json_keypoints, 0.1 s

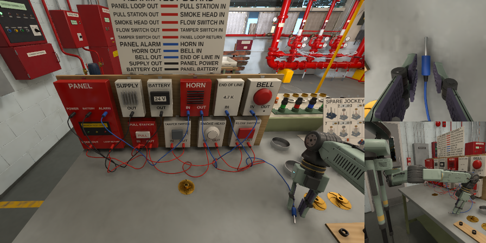R 623 -305 27, -38 11 -92, 27 96 0, 24. Base. Camera 243 21 568, 82 20 -53, 24 -97 0
{"arm": {"points": [668.8, -318.2, 136.8, 617.4, -326.5, 26.6, 629.3, -284.3, 26.5]}, "base": [0.0, 0.0, 0.000]}

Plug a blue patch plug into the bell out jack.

{"arm": {"points": [669.0, -317.9, 132.6, 617.6, -326.3, 22.3, 629.5, -284.1, 22.3]}, "base": [-0.1, 0.2, 0.000]}
